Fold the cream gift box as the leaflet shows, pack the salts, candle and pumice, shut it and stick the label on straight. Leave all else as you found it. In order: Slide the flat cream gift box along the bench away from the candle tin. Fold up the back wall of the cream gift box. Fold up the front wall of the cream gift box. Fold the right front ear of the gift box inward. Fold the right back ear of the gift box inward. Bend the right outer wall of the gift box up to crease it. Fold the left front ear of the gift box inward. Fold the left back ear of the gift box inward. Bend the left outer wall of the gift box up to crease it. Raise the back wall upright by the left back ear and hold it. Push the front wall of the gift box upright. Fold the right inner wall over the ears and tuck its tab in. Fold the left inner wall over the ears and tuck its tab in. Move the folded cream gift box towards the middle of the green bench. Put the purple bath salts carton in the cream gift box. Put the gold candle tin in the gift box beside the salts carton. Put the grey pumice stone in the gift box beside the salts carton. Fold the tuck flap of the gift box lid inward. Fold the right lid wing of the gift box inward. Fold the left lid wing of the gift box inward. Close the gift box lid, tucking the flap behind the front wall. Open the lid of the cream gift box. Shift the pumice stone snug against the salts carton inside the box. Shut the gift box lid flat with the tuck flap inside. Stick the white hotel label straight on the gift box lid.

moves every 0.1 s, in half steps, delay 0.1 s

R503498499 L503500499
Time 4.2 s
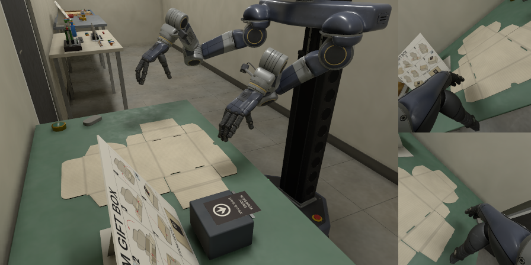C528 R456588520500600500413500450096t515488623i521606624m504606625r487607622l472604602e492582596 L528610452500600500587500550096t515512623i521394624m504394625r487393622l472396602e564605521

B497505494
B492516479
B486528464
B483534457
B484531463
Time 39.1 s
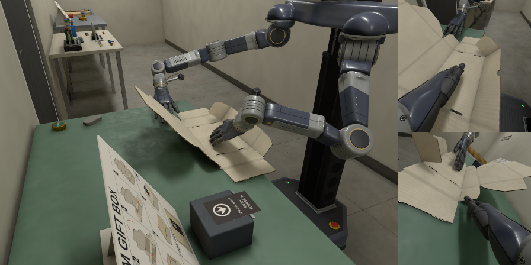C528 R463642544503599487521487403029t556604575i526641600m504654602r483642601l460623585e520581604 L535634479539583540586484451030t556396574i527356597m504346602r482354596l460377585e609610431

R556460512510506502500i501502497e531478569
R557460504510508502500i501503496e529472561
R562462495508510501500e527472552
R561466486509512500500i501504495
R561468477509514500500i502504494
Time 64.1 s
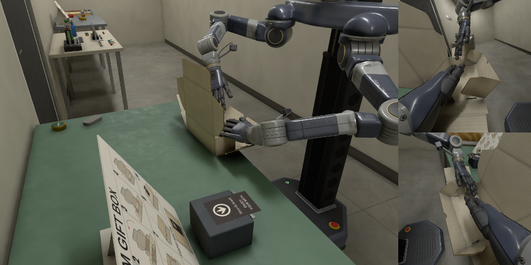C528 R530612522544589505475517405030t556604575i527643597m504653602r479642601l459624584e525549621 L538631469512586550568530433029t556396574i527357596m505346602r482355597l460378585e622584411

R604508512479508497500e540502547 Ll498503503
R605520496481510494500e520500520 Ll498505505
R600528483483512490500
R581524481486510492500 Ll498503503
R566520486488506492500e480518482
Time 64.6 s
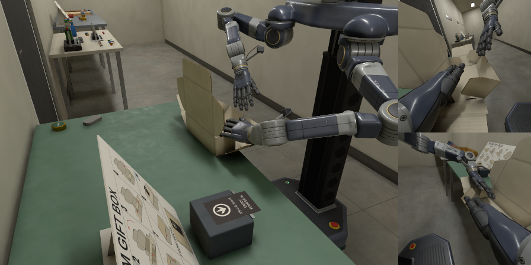C528 R560616523547586483466500406030t556604575i527643597m504653602r482645598l460624584e531545627 L538631469512586550568530433029t556396574i527357596m505346602r482355597l460378585e622585411

R559518487490506493500e493590510
R551524479488510492500e510646517
R541540463489512491500e514664502 Ll499502502
R532554449487514490500e525662483
R520566436487516490500e541654472 Ll499502502
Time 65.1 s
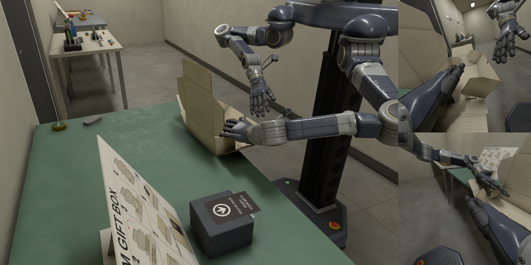C528 R574622517552581472459494409030t556604575i527643597m504653602r482645598l460624584e532572629 L538631469512586550568530433029t556396574i527357596m505346602r482355597l460378586e622585411

R508568433487518490500e553634469 Ll499503503
R504544458e538578480
R501514487498504499500e516526494 Ll498502502
Re504504502
R499498502500500500500
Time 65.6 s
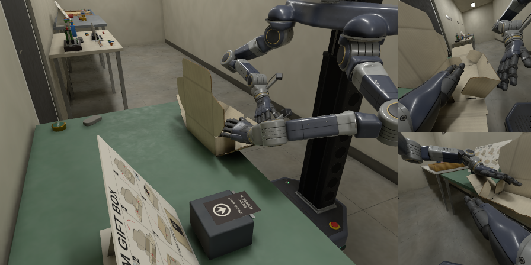C528 R577635504554574459449490415030t556604575i527643597m504653602r483645598l460624584e541599623 L538631469512586550568530433029t556396574i527357596m505346602r482355597l461378586e622585411

hold
R500500500
R497498501
R485490504 Ll497502503
R471480507
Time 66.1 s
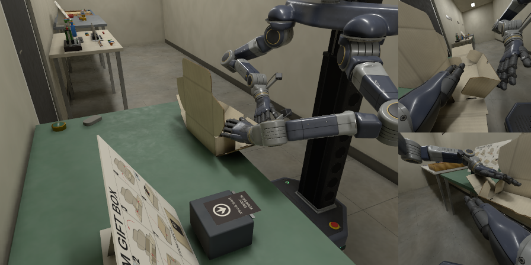C528 R577635504554574460449490415030t556604575i527643597m504653602r483645598l460624584e541599623 L538631469512586550568530433029t556396574i527357596m505346602r482355597l461378585e622585411

R467474501
R467472492m500501499 L503514499501500494500
R465476486 L501520498495502502500l498505506
R467482485m500501498 L498528495488502512500
R479490488m500501498 L496530494486502518500l499506506
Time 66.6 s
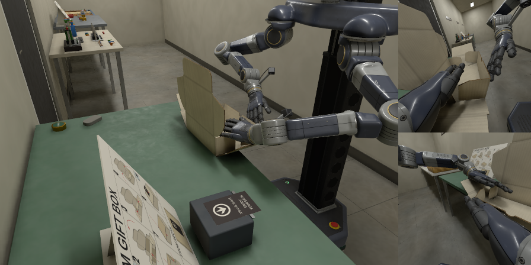C528 R568629503554574460449491414029t556604575i527643597m504653603r483644599l460624584e531587621 L538631468508588547566531432029t556396574i527357596m505346602r482355597l460376584e623585411

L494530495485502519500l499506506e509510504
L494530495484502521500e507508503
Rr499503496 L494526495485502519500l499501501e509512504
Rr499503496 L496520498491502509500
Rr499503496
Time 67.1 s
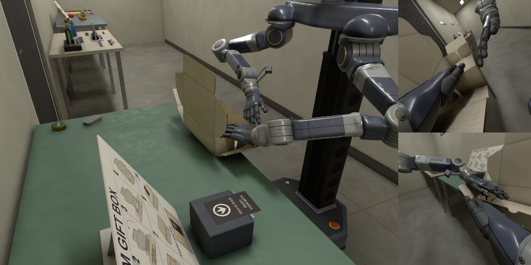C528 R565627501554574460449490415030t556604575i527643597m505653602r483643599l460624584e529584620 L534636465486594532557534425029t556396573i527357596m505346602r482355597l459380588e628588412

Ll501500500
Rm500500501 Lt500501502
Ll501500500
L499512506l501499499
L498512510t499501503l501499499
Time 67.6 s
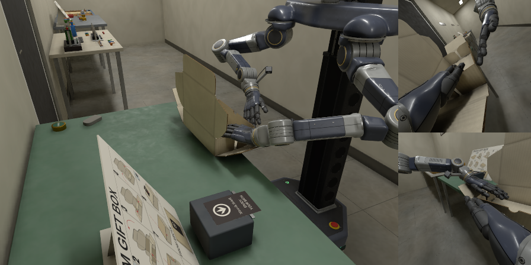C528 R565627501554574460449490414030t556604575i527643597m505654602r482644598l460624584e529584620 L534637465486594533557534426029t556395573i527357596m505346602r482355597l459379587e628588412

L497512512l501499499
L496512514l501499499
L495512511t501502503
Rr500502498 L497512512t501502503
hold
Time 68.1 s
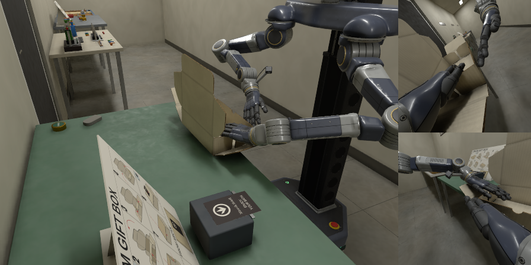C528 R565627501554574459449490415030t556604575i527643597m505654602r482645597l460624584e529584620 L533636467487593533557534426029t557396574i527357596m505346602r482355597l461377585e626589412

Lt501502503
Ll499500500
hold
L502514505496500500500t500502503
L502512505493500497500
L502510505487502494500t499502502
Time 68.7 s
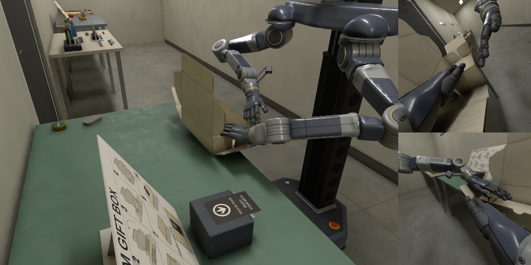C528 R565627501554574460449490415030t556604575i527643597m505654602r482645597l460624584e529584620 L533636468487594532558534426030t556397575i527357596m505346602r482355597l460377585e626588412

Rr501502498 L500510504485502493500t499501502
L500510504485500493500
R500498500 L503510503485500493500t502502502l500501501
Rr500502497 L505510502485502493500t499501502
Rr500502498 L504512502
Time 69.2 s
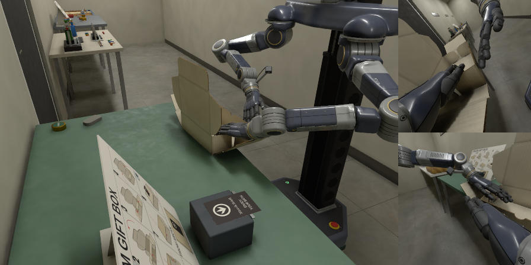C528 R565627502554574459449491415030t556604575i527643597m505654602r483645598l460624584e529584620 L533636468492597522559522422029t554396575i527357596m505346602r482355597l460377585e622582410

Rr500503497 Lt502501502
hold
Rr500502497
L504512500496500498500
Rr500498501e507508503 Lt501501501
Rr499501498e518526508
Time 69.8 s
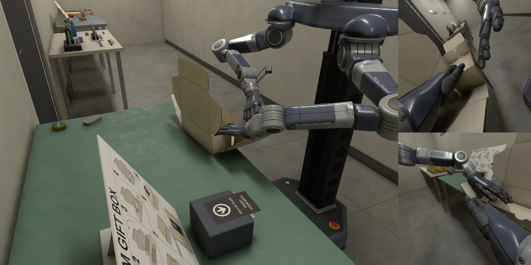C528 R565627501554574460449490414030t556604575i527643597m505654602r483644599l460624584e530585620 L533636468493598520559520422029t555396575i527357596m505346602r482355597l460377585e621580409

Rr500500499e530542511 Ll500501501
Rr500500499e536548512 Lt501502502
Re542550510 Lt502502502
Rr499504495e546554505
Re549556502
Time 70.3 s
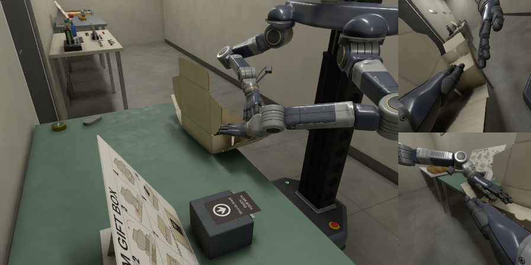C528 R565627501554574459449490415030t556604575i527643597m505654602r483639604l460624584e540598623 L533636468493598520559520422029t555396574i527357596m505346602r482355597l460377585e621579409

R500500504e552552501
R495498541504494511500e533496534
R488496586508486521500e510420575
R473496609509480524500e508374589 Le492494499
R460496609509478524500e528376580
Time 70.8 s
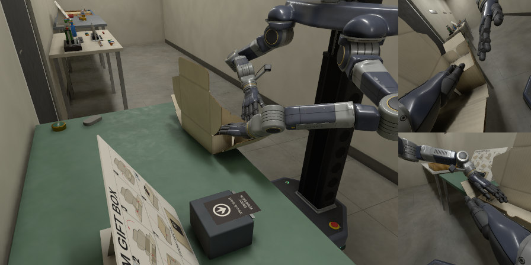C528 R563627511550579464454489412030t556604575i527643597m505654602r482641602l460624584e547596631 L533636468493598520559521422029t556396574i527357596m505346602r482355597l460377585e621580409

R449496604507480523500e554406566
R442496599506480525500e567438552
R439496598505478524500e569466537
R436496599505478524500e566484525
R436494599505478522500e555492518
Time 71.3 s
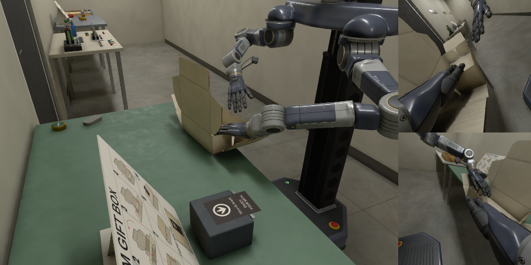C528 R548626540536591477475486404030t556604575i527643597m505654602r482641602l460624584e562574648 L533636468493598520559520422029t556396574i527357596m505346602r482355597l460377585e621579409

R437492597507478523500e541494512
R433490595506478525500e525490507
R427486590505478524500e509492504
R418474575502478521500
R412460559501478518500
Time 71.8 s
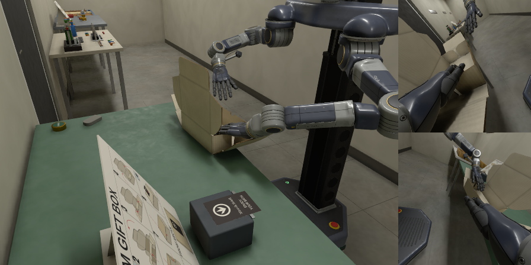C528 R529624566518597486497487401030t556604575i527643597m505654602r482641602l460624584e573572651 L533636468493598520559520422029t556396574i527357596m505346602r482355597l460377585e621579409

R405452550499478517500
R403450544499478517500
R400458528499486513500
R398470507500496509500e420482469
R397484489499506506500e423478466
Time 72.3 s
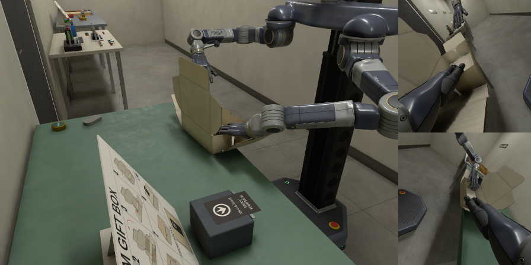C528 R499611579505599486518485403030t556604575i527643597m505654602r482641602l460624584e554569645 L533636468493598520559520422029t556396574i527357596m505346602r482355597l460377585e621579409

R401494476500512504500 Ll500500501
R436500480502510501500
R478500490502506501500
Ll500502503
Ll500503503
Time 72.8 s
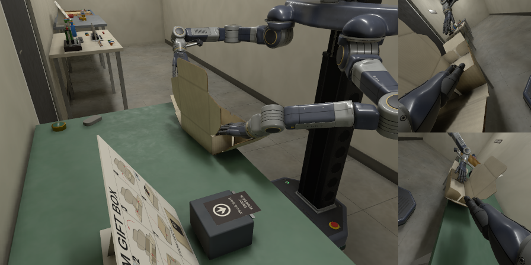C528 R482610576502599486512486402030t556604575i527643597m505654602r482641602l460624584e543567640 L532636468493598520559520422029t556396574i527357596m505346602r482355597l460376585e621579409

Ll500503503
Lt501501501l500501501
R501500498 Ll500499499
R501500498 Ll500499498
R501500498 Ll500499499
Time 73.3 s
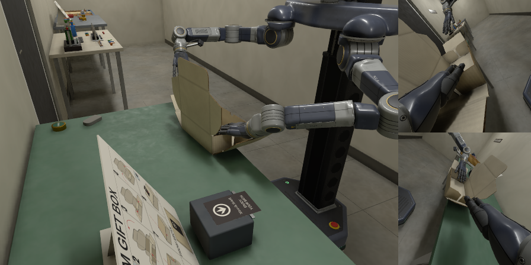C528 R482610575502599486512486402030t556604575i527643597m505654602r482641602l460624584e544567640 L533636468493598520559520422029t555396574i527357596m505346602r482355597l460377585e621579409

Ll500499499
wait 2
Rt501499500i500500501m500500499r500502497
Rt516486508i498493508m500498502
Rt523459526i497485516m500484513r501496503l502497503 Lt501502502
Rt506430542i495470523m499469520r503482513l505494507 Ll499501501
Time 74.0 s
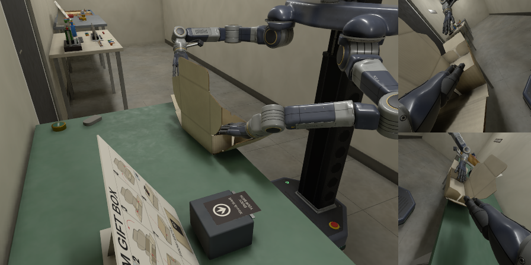C528 R482610575502599486512486402034t565596579i526639602m505652604r483640603l460624584e544567640 L533636468493598520559520422029t555396574i527357596m505346602r482355597l460376584e621579409

Rt465412542i496470519m499464518r504474516l508488512 Lt502502502
Rt445425524m500470509r503477512l509487512 Lt501501502
Rt455455506m500484503 Ll500502501
Rt478478497m500493501r501492502 Lt502502502l500502502
Rt491491497l502496503
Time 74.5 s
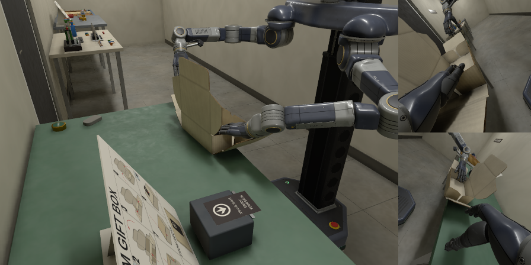C528 R482610575501599486512486402096t524494625i521606624m504608625r487611621l470609599e544567640 L533636468493598520559520422029t556396574i527357596m505346602r482355597l460378585e621579409

Rt493496499l502496503 Ll500502502
Rr500499500 Ll500501501
hold
Ll500499500
Rt499501500i500497501m500499500r500499500
